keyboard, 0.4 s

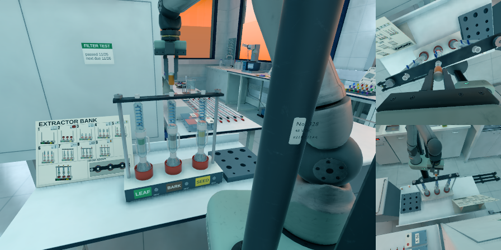R -61 82 710, 0 100 0, 100 0 0, 22. Base. Camera 569, 0 36 93, 100 -1 0

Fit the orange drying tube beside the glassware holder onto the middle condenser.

> a1 f2 s1 x22
